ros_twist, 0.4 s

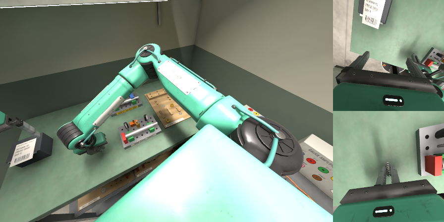R 504 56 909, 23 -6 -97, -20 -98 1, 14. L 567 239 1093, 0 0 -100, 0 -100 0, 110. Base. Head -40 48. Camera 116 -49 1445, 51 -43 -75, -64 -77 0

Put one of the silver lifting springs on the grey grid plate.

right_twist: {linear: {x: -0.018, y: 0.024, z: 0.008}, angular: {x: 0.18, y: 0.92, z: 0.00}}
right_gripper: {position: 0.000}
left_twist: {linear: {x: 0.000, y: 0.000, z: 0.000}, angular: {x: 0.00, y: 0.00, z: 0.00}}
left_gripper: {position: 0.110}
cmd_vel: {linear: {x: 0.000, y: 0.000}, angular: {z: 0.000}}
head: {pan: 0.00, tilt: 0.00}
